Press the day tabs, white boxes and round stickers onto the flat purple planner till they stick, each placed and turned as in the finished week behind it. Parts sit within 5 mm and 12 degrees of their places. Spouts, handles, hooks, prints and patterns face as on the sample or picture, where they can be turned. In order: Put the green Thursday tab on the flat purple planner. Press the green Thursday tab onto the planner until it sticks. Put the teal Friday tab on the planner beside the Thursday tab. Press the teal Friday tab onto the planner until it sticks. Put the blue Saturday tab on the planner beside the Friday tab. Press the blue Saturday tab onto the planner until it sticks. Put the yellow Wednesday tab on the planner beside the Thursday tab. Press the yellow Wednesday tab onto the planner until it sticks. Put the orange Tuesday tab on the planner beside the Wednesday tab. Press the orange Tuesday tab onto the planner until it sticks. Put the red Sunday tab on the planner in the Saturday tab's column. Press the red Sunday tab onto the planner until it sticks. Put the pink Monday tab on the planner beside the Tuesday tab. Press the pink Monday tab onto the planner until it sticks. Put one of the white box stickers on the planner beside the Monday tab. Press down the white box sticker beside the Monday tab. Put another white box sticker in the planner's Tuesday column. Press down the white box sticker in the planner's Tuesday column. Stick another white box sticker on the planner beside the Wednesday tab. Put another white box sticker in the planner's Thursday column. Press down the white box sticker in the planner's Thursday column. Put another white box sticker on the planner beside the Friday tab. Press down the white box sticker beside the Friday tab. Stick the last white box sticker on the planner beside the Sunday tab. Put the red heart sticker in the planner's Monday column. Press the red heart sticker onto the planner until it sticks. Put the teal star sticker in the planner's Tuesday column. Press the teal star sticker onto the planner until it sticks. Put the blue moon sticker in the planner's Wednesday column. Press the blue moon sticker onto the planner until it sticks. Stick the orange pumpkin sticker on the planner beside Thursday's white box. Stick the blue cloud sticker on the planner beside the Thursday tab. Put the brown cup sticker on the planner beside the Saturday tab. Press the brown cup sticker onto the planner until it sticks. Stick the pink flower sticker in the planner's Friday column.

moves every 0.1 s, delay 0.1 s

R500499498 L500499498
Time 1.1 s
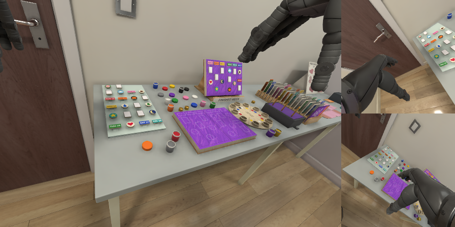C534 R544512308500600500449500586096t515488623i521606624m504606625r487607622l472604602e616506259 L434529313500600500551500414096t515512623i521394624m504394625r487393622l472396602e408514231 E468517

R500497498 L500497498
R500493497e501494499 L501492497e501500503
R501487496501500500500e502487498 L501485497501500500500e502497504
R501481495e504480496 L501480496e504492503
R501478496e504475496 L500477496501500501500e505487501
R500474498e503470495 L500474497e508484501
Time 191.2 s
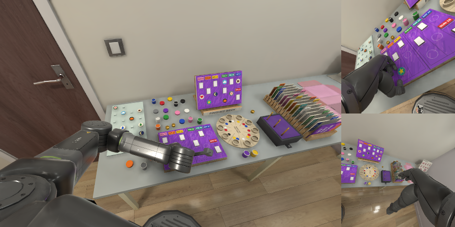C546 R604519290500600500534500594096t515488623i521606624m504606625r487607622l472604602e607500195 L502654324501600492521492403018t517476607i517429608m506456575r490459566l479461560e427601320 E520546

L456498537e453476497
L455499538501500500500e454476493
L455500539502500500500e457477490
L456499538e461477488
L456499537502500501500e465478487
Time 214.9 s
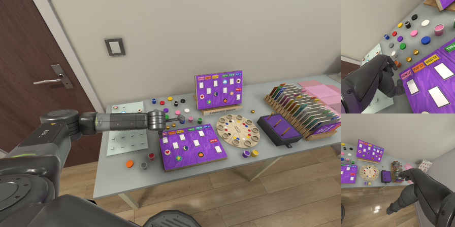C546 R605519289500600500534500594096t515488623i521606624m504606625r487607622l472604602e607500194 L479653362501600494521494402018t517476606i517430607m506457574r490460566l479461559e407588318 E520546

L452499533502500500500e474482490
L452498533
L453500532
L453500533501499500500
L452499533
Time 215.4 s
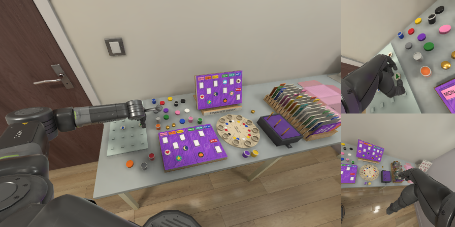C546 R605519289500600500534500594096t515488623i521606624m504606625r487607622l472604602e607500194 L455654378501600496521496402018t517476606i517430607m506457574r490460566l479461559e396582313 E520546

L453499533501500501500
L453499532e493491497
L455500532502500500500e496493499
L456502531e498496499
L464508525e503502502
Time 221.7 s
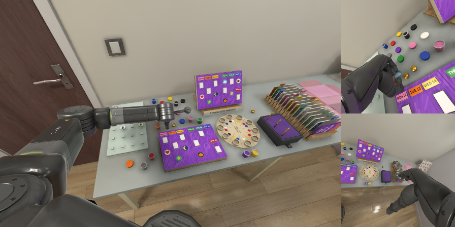C546 R605519289500600500534500594096t515488623i521606624m504606625r487607622l472604602e607500194 L496653371500600498521498402009t517470606i518436608m507457573r490460565l479461559e428593325 E520546

L554500477e548508505
L553500478e549507502
L546504480e544508498
L538506484
L524511490
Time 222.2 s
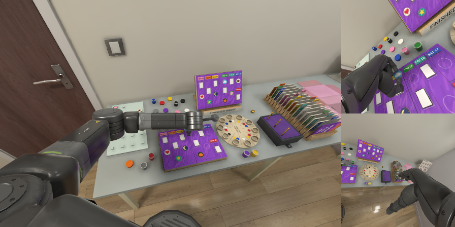C546 R604519289500600500534500594096t515488623i521606624m504606625r487607622l472604602e607500194 L520654361500600498521498402009t517470606i518436608m507457573r490460565l479461559e447596326 E520546

L511512495
L502510498
L499506500
L499502500
hold
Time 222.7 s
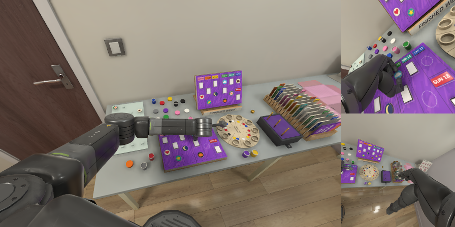C546 R604519290500600500534500594096t515488623i521606624m504606625r487607622l472604602e607500194 L527659358500600498521498402009t517470606i518436608m507457573r490460565l479461559e454599324 E520546

hold
L499500500
hold
hold
L500499500t500502500i500498500
Lt500504500i499496500m500500501r500500501
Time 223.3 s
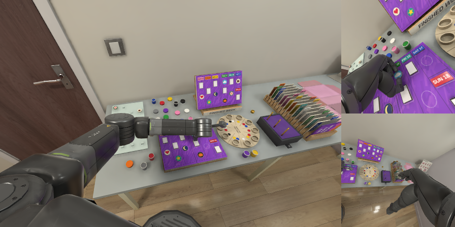C546 R604519290500600500534500594096t515488623i521606624m504606625r487607622l472604602e607500194 L527660358500600498521498402009t517470606i518436608m507457573r490460565l479461559e454599324 E520546

L500500500t500506501i499495500l500500501
L499501500t500504500
hold
L499500500i500498500
L499499500
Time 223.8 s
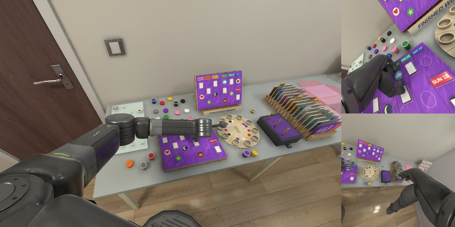C546 R604519290500600500534500594096t515488623i521606624m504606625r487607622l472604602e607500195 L527660358500600498521498402017t517476606i517431607m507457574r490460566l479461560e454600324 E520546

L499497500
L499493500499500500500i500498501
L500491498498500500500i500499500
L502492490496500499500i500501500
L503495483494500499500i500501500
L503500484
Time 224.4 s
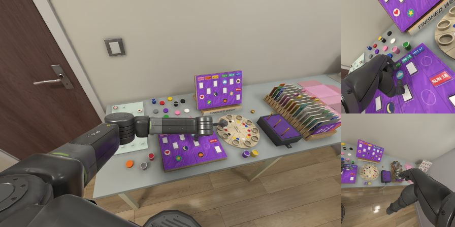C546 R604519290500600500534500594096t515488623i521606624m504606625r487607622l472604602e607500194 L527657356501600494521494402017t517476606i517430608m507457574r490460566l479461560e454599324 E520546

L501503491498500499500
L500506496
L499506499
L499505500
L499504500
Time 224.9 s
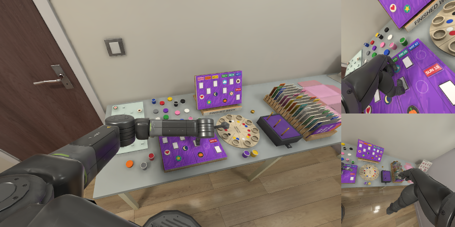C546 R604519290500600500534500594096t515488623i521606624m504606625r487607622l472604602e607500195 L528659352502600491521491403017t517476606i517431607m507457574r490460566l479461560e454601323 E520546

L499504500
hold
Li499498501
Li499498502
hold
L498499500
L498493500i499498503e499494504
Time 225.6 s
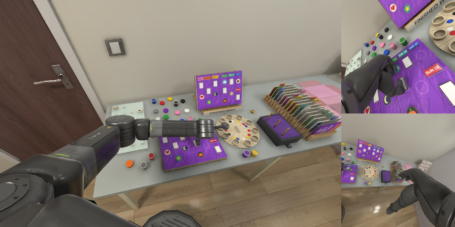C546 R604519290500600500534500594096t515488623i521606624m504606625r487607622l472604602e607500195 L528659353502600492521492403017t517476606i517430607m507457574r490460566l479461560e454601323 E520546

L490488506i499498502
L478484515500500500500
L464486524i500501499
L455491530501500500500
L450497532501500500500e459489503
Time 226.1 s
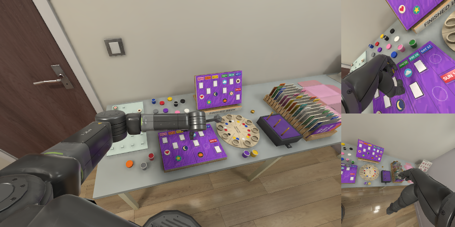C546 R604519290500600500534500594096t515488623i521606624m504606625r487607622l472604602e607500195 L516654361502600492521492403018t517476606i517429608m507457574r490460566l479461560e442596326 E520546

L449500533501500501500e459488501
L449499534e460488499
L449499534501500500500e463489497
L449499534502500500500e465489495
L448499534e468489494
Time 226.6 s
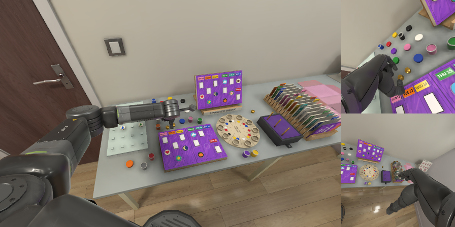C546 R605519289500600500534500594096t515488623i521606624m504606625r487607622l472604602e607500194 L491653377501600494521494402017t517476606i517430608m507457574r490460566l479461560e423591325 E520546

L448499533502500500500e471490493
L449499533e474490493
L449500534e478491494
L450500534501500500500e482491495
L449500533502500501500
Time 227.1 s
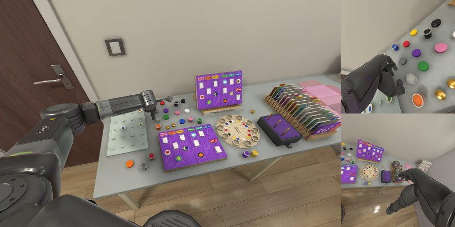C546 R605519290500600500534500594096t515488623i521606624m504606625r487607622l472604602e607500194 L468654393501600495521495402017t517476606i517430608m507457574r490460566l479461560e413587322 E520546

L452500532
L458506527502500500500
L470513520
L482518511
L492516505
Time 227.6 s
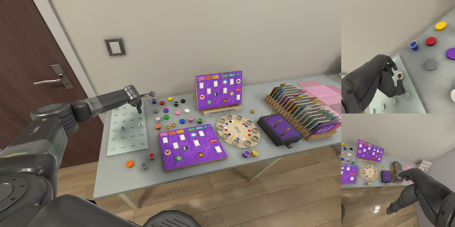C546 R605519290500600500534500594096t515488623i521606624m504606625r487607622l472604602e607500194 L448657406501600498521498402017t517476606i517430608m507457574r490460566l479461560e409585321 E520546

L498511501
L501505500
L501502499
hold
hold
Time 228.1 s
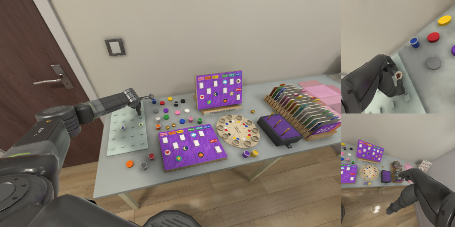C546 R605519290500600500534500594096t515488623i521606624m504606625r487607622l472604602e607500194 L447662407501600498521498402017t517476606i517430608m507457574r490460566l479461560e411588321 E520546

hold
Lt501495500i501505499
Lt500499500i500502499m500500499r500500499l500500499
Lt500499500i500502500m500499500r500500501l500501500
Li500501500r500500501
Lm500500499r500500499l500500499
Lt500497500i500502500m500500501r500500499l501500500
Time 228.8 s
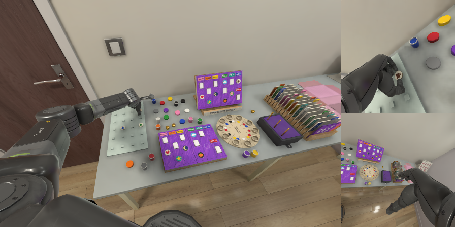C546 R605519290500600500534500594096t515488623i521606624m504606625r487607622l472604602e607500194 L447662407501600498521498402014t517474606i517433608m507456574r490460566l478461559e411588321 E520546

Lt500499499i500502499m500500499l501499499
Lt500498500i500501500m500500501r500500501l500500501
Li500501499
Lt500499500i500501500m500500499r500500499l500500499
Lm500500498r500500497
